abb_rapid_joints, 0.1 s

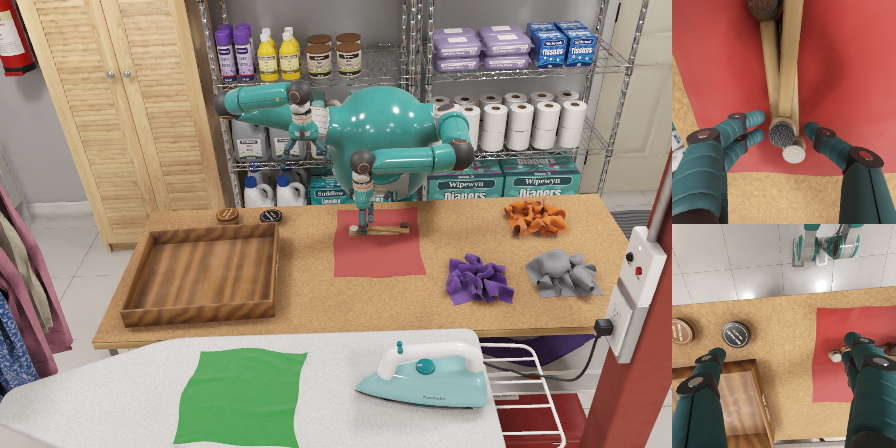R joints 155 91 -84 120 128 -104 -24, 370 -237 193, 0 0 -100, 0 100 0, 126, tips 0 -75 146, 12 74 147, -12 74 147. L joints 127 31 -72 83 -78 97 72, 480 -58 32, -8 2 -100, 99 -14 -8, 43, tips 0 30 145, 12 -29 146, -12 -30 147. Torso joints 334. Base. Camera 1967 -32 1102, -81 -6 -58, -4 100 -5
T_ROB_R: MoveAbsJ [154.7,91.0,-84.3,120.5,127.9,-104.1,-23.9], vmax, fine, tool0;
T_ROB_R: g_MoveTo 126.1;
T_ROB_R: Set_thumb [0.0,-74.9,145.6];
T_ROB_R: Set_index [11.5,73.6,146.7];
T_ROB_R: Set_middle [-11.5,73.6,146.7];
T_ROB_L: MoveAbsJ [126.6,31.2,-72.3,82.7,-78.1,97.4,72.2], vmax, fine, tool0;
T_ROB_L: g_MoveTo 42.5;
T_ROB_L: Set_thumb [0.0,30.4,145.1];
T_ROB_L: Set_index [11.5,-28.8,146.4];
T_ROB_L: Set_middle [-11.5,-29.8,146.6];
Set_torso [333.7];
Set_base [0.0,0.0,0.0];

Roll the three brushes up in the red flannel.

T_ROB_L: MoveAbsJ [128.0,31.3,-71.5,81.9,-77.0,98.8,72.0], vmax, fine, tool0;
T_ROB_L: Set_thumb [0.0,30.8,145.0];
T_ROB_L: Set_index [11.5,-29.0,146.4];
T_ROB_L: Set_middle [-11.5,-29.2,146.6];
Set_base [0.0,-0.1,0.0];
